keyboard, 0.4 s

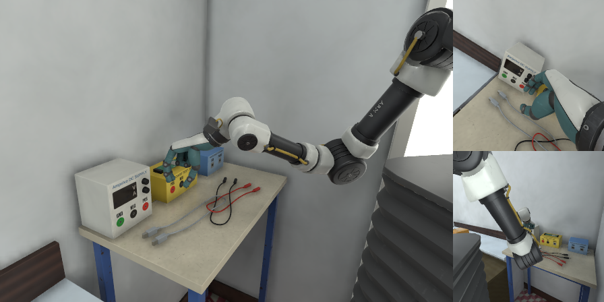R -109 302 629, -21 97 -12, -91 -15 38, 30, tips 15 25 124, 24 69 125, 6 70 125, -10 40 66, -21 39 59. Camera 442, 1 33 94, 100 -4 0

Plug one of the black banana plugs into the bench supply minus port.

> d11 f25 s12 k1 e4 l3
